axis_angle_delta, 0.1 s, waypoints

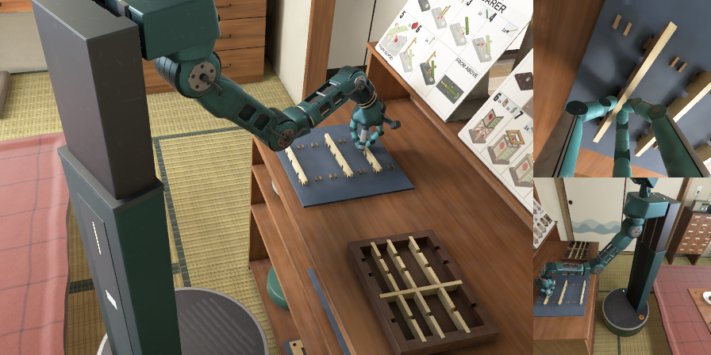R 637 -62 793, 0 0 -100, -90 43 0, 3, tips 0 -17 152, 6 3 151, -5 3 152. Base. Camera -449 -806 1724, 53 56 -64, 75 -66 4

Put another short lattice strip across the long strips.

position: 0.0 0.0 0.1; rotation: -0.10 0.08 -0.99 0.3; gripper: 2.1; thumb: 0.0 2.4 -1.4; index: -2.7 -1.6 -2.3; middle: 2.7 -1.6 -2.4
base: 0.0 0.0 0.0
